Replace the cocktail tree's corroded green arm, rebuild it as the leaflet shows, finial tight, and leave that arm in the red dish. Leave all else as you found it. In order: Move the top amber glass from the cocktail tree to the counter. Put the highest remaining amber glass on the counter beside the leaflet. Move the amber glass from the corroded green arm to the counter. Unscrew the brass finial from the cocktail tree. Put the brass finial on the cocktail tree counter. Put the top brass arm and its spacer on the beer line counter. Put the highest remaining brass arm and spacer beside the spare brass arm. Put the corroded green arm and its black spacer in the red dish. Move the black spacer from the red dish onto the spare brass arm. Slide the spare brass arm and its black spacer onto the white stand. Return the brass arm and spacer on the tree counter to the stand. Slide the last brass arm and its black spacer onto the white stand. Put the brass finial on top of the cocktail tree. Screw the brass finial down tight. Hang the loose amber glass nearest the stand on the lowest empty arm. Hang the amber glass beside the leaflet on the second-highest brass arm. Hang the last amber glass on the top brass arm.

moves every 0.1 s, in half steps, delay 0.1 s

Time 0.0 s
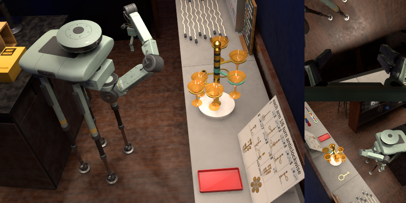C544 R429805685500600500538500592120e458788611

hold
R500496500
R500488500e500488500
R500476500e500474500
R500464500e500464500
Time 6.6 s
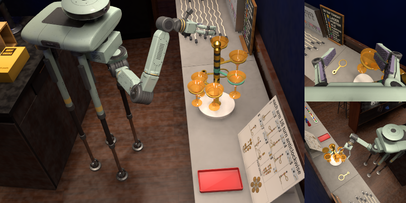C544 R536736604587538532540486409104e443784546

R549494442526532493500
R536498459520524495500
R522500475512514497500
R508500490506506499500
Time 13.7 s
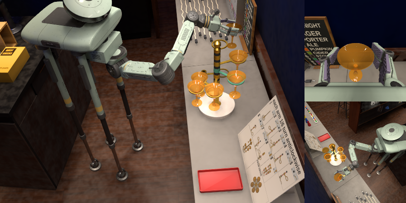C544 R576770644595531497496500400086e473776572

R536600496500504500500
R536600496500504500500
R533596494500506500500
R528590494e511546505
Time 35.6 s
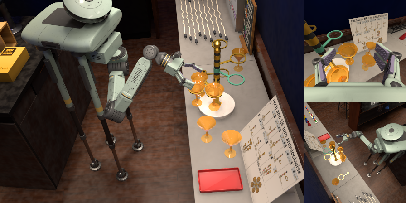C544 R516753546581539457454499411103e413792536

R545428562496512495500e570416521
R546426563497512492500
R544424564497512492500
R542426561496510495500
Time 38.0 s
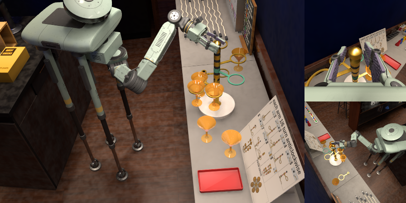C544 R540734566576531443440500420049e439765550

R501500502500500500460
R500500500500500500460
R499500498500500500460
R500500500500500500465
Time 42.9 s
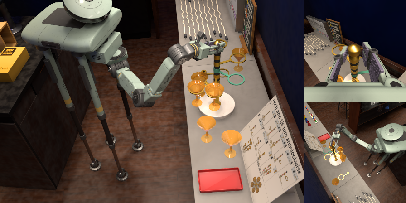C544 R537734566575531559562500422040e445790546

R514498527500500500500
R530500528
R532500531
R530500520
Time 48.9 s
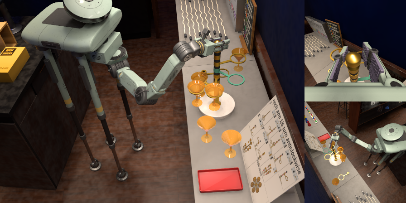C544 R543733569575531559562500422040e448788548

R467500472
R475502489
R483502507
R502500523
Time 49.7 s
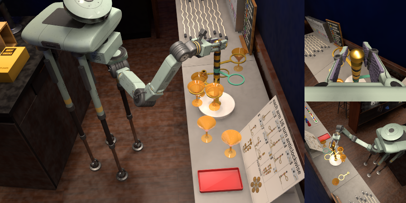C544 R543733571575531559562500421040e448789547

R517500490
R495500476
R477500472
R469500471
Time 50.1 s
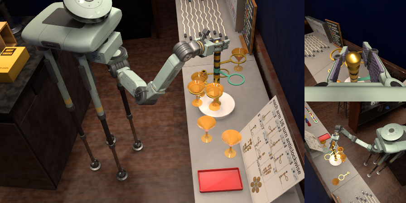C544 R542733568575531559562500422040e448788547

R470500472
R473500487
R480502507
R501500522
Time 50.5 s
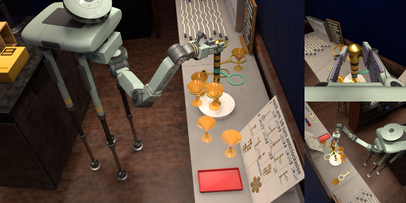C544 R537733566575531559562500421040e444790545

R522500526
R532500531e528498514
R531500529
R520498520
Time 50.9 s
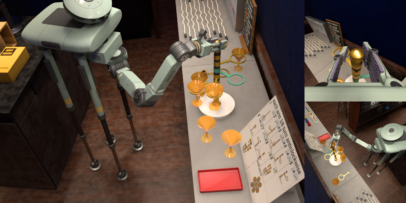C544 R543733571575531559562500421040e448789548

hold
hold
hold
R508498494
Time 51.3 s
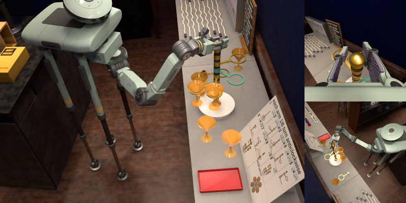C544 R544733572575531559562500422040e449789548

R511496485
R495498476
R478500474
R468500469
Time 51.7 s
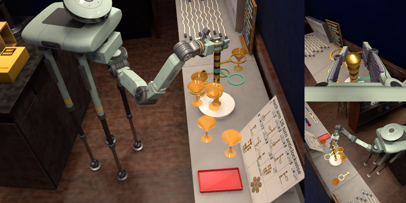C544 R543733569574531559562500422040e448788548

R467502472
R475502489
R480500507
R501500522
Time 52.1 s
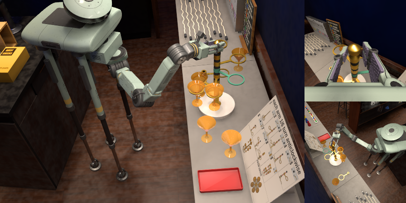C544 R537733567575531559562500421040e445790546

R523500525
R532500531
R533498528
R527498510
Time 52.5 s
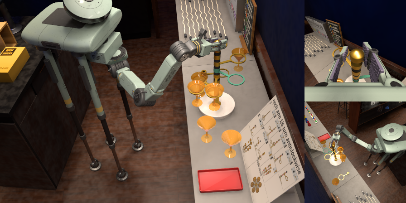C544 R543733571575531559562500421040e448789548

R517500490
R497502475
R477500472
R468500469
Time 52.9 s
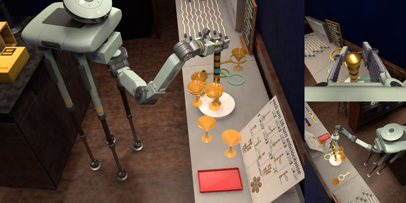C544 R542733568574531559562500422040e448788548

R467500472
R473500487
R481502509
R502500523
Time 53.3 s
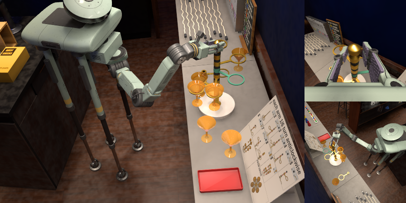C544 R537733567575531559562500421040e444789545

R522500526
R531500529
R532500526
R527498510
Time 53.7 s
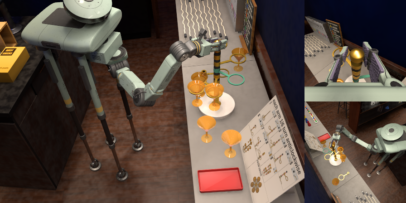C544 R543733571575531559562500421040e447788547

R519498491
R498500477e504500502
R478500474
R468500469
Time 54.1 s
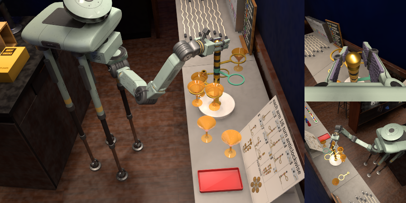C544 R543732569574531559562500422040e448788548

R466502470
R473502487
R483502507
R502500523
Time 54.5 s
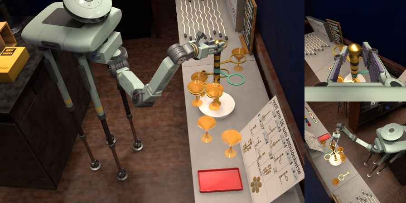C544 R537733566575531559562500421040e445790546

R523500528
R531500529
R530500525
R526500506
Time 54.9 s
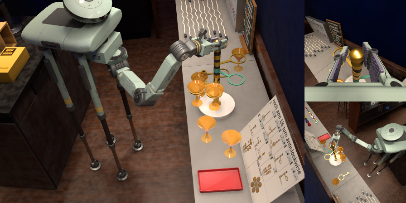C544 R543733572575531559562500422040e448789548

R518500487
R497500475
R477500475
R469500471
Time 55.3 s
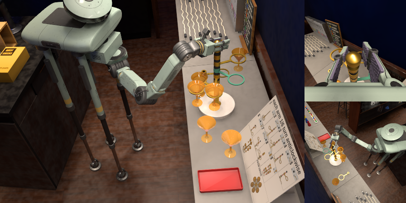C544 R542733567575531559562500422040e448788547

R469500478
R474500494
R482500513
R502500523
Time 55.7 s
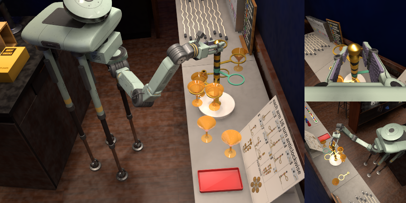C544 R537733567575531559562500421040e444789546

R522500526
R531500529
R532500526
R519500516
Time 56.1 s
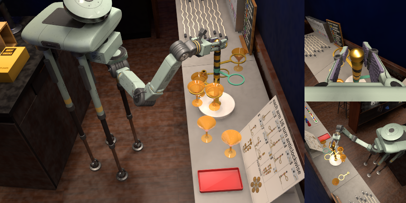C544 R543733572575531559562500422040e448788547

hold
hold
R493498490
R485498479
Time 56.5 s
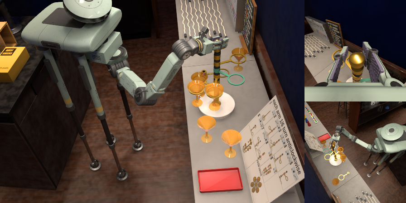C544 R543733571575531559562500422040e448788548

R482496476
R485496479
R492498489
hold
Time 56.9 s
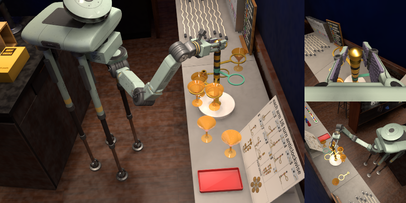C544 R540732568575531559562500422039e446788546

hold
R500500500500500500460
hold
hold
hold
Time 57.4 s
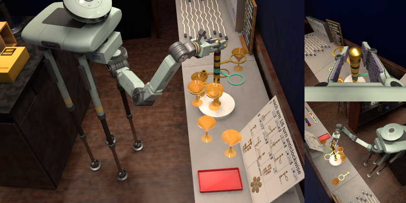C544 R540732568575531559562500422032e446788546

hold
hold
hold
R500498500
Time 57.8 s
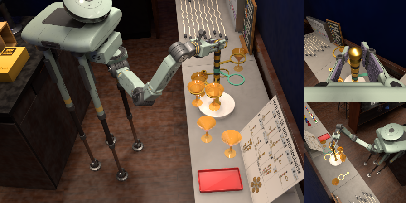C544 R540732568575531559562500422031e446788546

R500494500
hold
hold
hold
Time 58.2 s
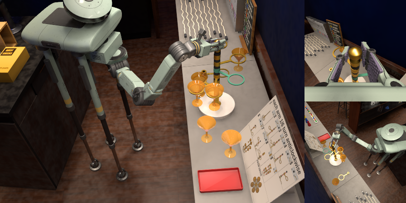C544 R540731568575531559562500422031e446787547

R500484500e510490507
R500472500e510480510
R498470501
R498474501
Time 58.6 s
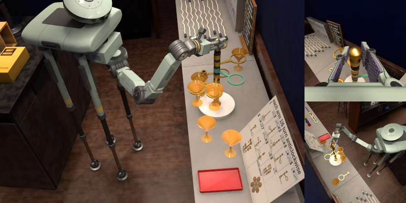C544 R540727568575531559562500422031e447783548

R500482500
R500494500
hold
hold
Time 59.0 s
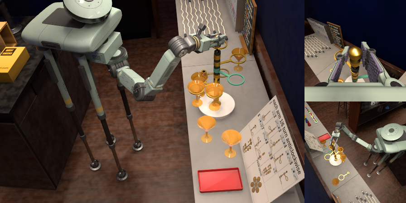C544 R540725568575531559562500422031e448782549

R491510484500502500500
R485524466500506500500
R476540443500510500500
R469552431500512500500
